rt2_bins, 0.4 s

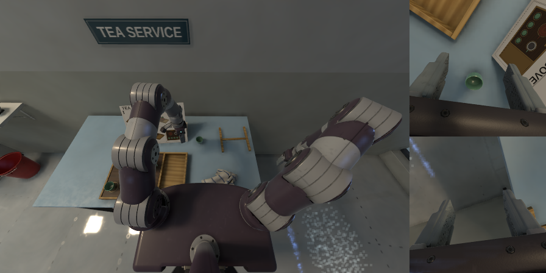R 291 -445 200, 0 0 -100, 21 98 0, 68. L 487 153 182, -1 1 -100, 91 42 -1, 77. Base. Head 0 57. Camera 13 -1 910, 54 0 -84, 0 -100 0

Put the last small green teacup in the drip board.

0 128 128 128 128 128 128 71 169 69 104 128 127 74 46 128 128 128 128 128
